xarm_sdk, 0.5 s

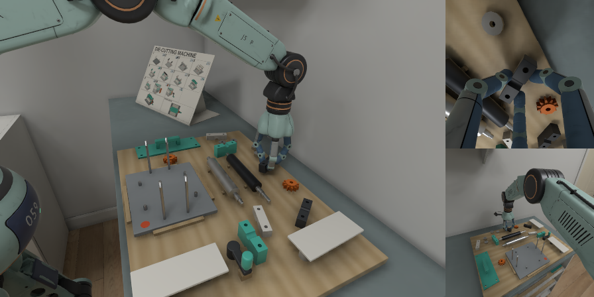R 667 -59 890, 0 1 -100, 47 -88 -1, 28, tips 0 -20 151, 20 11 146, -20 11 146. Base. Camera 308 -504 1237, 37 79 -49, 91 -41 3
arm.set_servo_cartesian([666.7, -59.1, 890.4, -179.7, -0.3, 27.9])
arm.set_gripper_position(166)
arm.move_thumb(0.0, -20.3, 151.0)
arm.move_index(19.7, 11.1, 146.4)
arm.move_middle(-19.9, 11.0, 146.3)
base.move(0.0, 0.0, 0.0)

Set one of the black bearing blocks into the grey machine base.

arm.set_servo_cartesian([582.9, -32.5, 945.5, -178.0, -0.2, 19.5])
arm.set_gripper_position(79)
arm.move_thumb(0.0, -12.4, 147.9)
arm.move_index(16.2, 5.0, 144.2)
arm.move_middle(-17.2, 5.6, 144.8)
base.move(-0.2, -0.2, 0.0)
